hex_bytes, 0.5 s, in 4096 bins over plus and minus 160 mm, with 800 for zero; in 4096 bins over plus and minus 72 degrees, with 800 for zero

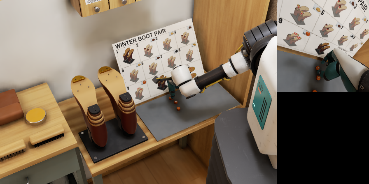R 104 1127 1199, 0 100 0, -13 0 99, 12, tips 15 28 125, 15 67 126, 6 44 74, -10 40 66, -21 39 59. Base. Camera 1912, -3 68 73, 100 4 0

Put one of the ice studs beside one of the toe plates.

80B80582A800800800DF5800800800800800800800800800800800800800800800800800800
